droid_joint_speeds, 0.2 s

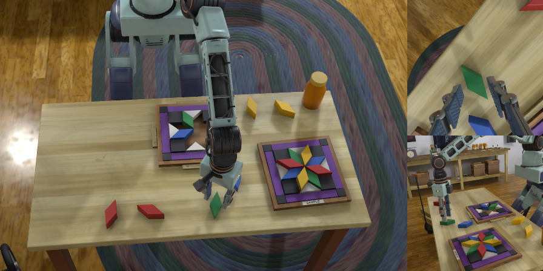R joints -22 65 -19 59 20 59 37, 662 148 58, 0 0 -100, -55 -83 0, 45. Torso joints 304. Base. Camera 1348 -12 1334, -57 9 -81, 10 99 4

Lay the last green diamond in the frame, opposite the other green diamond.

[0.01, 0.05, 0.01, -0.02, 0.01, -0.03, 0.00, 0.68, 0.000, 0.000, 0.000, 0.00]
